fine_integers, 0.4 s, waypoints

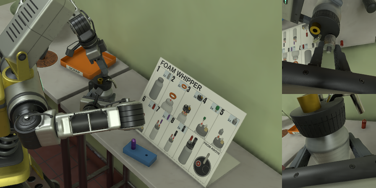R 354 99 107, 50 85 -19, 86 -51 0, 78. L 364 112 225, 40 -8 -91, 19 98 0, 24. Base. Camera -15 -1306 1262, 28 74 -62, 95 -31 5
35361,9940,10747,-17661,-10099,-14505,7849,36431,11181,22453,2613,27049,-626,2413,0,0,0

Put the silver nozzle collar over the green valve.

35377,9922,10777,-17564,-10032,-14590,7000,36433,11188,21885,2754,27060,-542,1621,-16,-6,-1
